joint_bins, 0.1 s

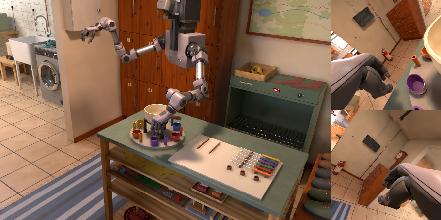R joints 60 26 100 28 -95 0, 644 -405 500, 46 -2 -89, 89 9 45, 30, tips 15 25 125, 22 69 125, 5 70 125, -11 40 66, -27 38 59. L joints 31 40 74 49 -65 -22, 610 552 137, 13 2 -99, -98 16 -12, 18, tips 15 -30 124, 22 -63 125, 5 -63 125, -11 -40 66, -27 -37 60. Torso joints 731. Base. Camera 1432 1767 931, -53 -74 -41, -82 57 3

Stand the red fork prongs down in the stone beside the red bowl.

128 128 128 128 128 128 79 128 128 128 128 128 128 128 128 128 128 128 128 128 128 128 127 129 129 129 128 128 42 128 134 130 128 124 129 128 124 129 128 128 129 128 128 130 128 128 128 128
